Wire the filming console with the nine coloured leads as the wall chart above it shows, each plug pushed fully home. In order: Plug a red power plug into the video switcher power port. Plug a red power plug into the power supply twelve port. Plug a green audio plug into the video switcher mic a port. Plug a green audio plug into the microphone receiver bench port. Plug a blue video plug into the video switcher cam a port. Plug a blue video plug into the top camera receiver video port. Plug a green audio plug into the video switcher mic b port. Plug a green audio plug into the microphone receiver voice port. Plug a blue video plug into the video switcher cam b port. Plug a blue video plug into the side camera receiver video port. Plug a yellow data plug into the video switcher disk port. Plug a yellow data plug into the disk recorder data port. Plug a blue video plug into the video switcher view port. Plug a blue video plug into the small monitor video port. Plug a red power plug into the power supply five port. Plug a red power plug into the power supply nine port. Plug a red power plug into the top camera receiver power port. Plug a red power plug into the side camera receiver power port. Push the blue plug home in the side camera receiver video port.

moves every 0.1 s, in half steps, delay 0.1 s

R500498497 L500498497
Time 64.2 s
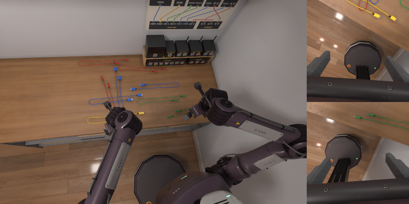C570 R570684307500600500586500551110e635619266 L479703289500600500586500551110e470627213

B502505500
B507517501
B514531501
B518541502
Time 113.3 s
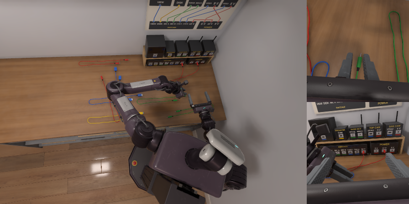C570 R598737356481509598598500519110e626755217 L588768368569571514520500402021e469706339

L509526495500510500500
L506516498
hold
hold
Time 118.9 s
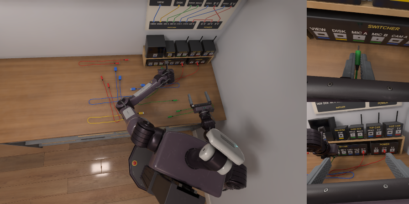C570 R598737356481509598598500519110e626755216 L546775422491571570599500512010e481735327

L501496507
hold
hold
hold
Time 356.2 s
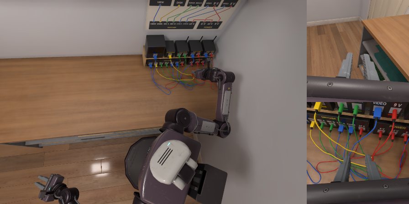C570 R599739400477579557593500538028e617712293 L377739227413542527530500596021e467703133

hold
hold
hold
hold
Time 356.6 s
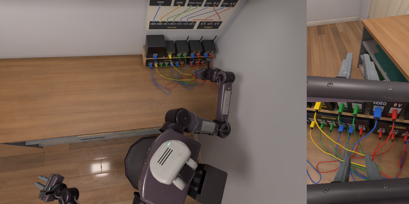C570 R599739400477579557593500538028e617712293 L377739227413542527530500596021e467703133

hold
hold
hold
hold
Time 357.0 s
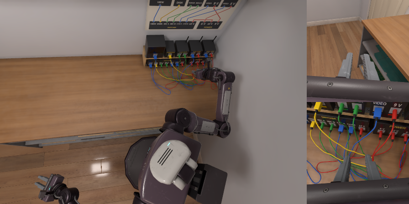C570 R599739400477579557593500538028e617712293 L377739227413542527530500596021e467703133

done
